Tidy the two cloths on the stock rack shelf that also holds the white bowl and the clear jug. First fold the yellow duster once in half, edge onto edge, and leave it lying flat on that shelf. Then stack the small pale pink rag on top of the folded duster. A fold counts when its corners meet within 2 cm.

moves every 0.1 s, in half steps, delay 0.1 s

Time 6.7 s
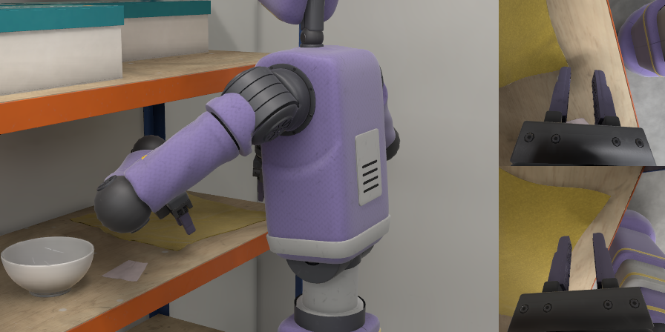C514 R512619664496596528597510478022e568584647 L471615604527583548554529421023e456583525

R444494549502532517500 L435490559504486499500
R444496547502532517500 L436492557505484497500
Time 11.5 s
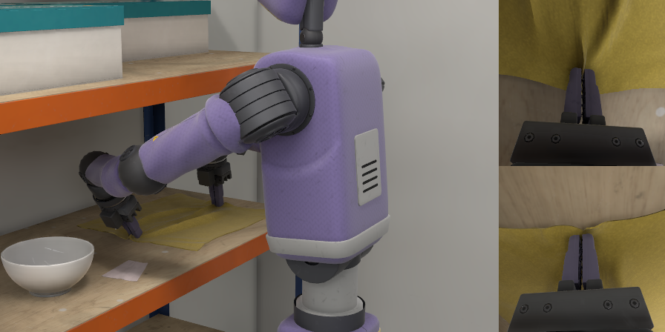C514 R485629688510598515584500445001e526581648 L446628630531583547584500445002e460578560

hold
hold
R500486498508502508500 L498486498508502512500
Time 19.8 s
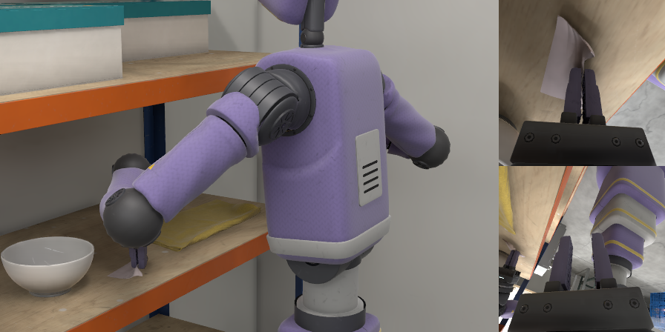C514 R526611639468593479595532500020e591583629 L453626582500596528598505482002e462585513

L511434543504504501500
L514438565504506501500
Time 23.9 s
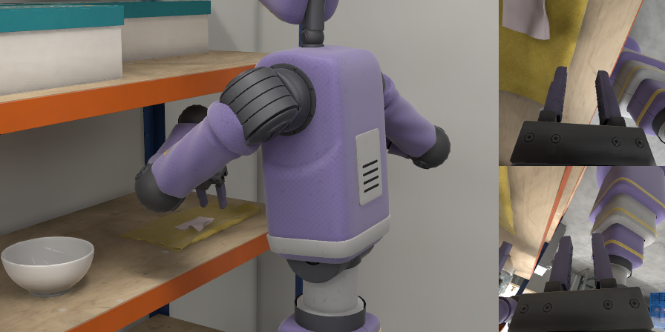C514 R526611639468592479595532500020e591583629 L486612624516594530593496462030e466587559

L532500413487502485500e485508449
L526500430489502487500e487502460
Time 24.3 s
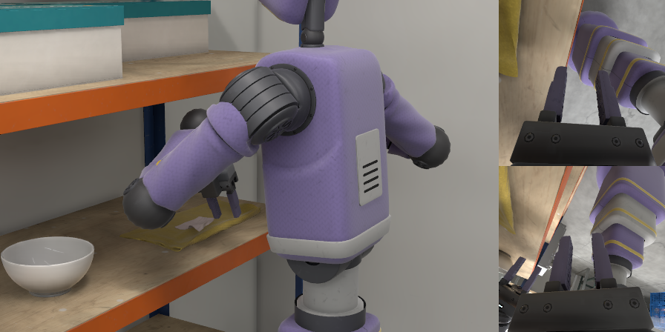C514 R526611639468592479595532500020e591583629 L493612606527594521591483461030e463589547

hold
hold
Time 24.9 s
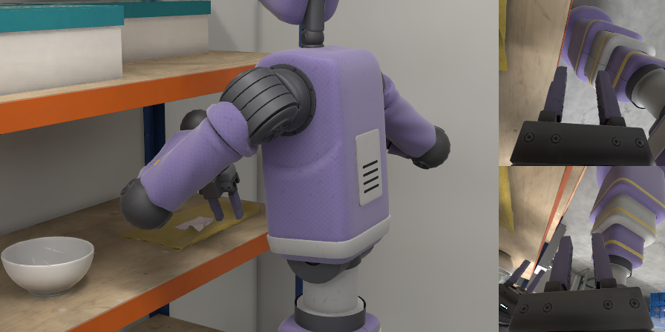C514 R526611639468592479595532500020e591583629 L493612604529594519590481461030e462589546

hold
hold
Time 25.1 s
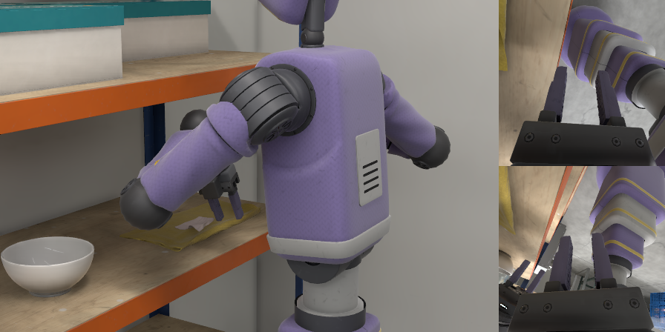C514 R526611639468592479595532500020e591583629 L493612604529594519590481461030e462589546

hold
hold
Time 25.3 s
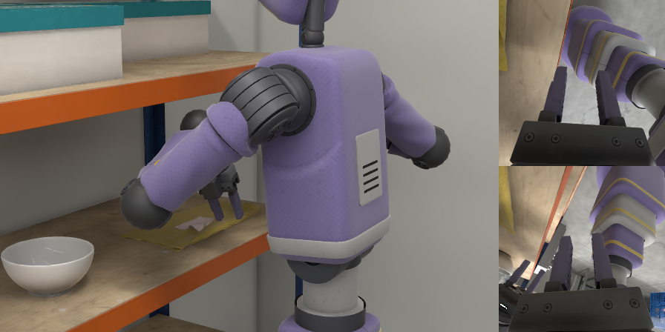C514 R526611639468592479595532500020e591583629 L493612604529594519590481461030e462589546

done
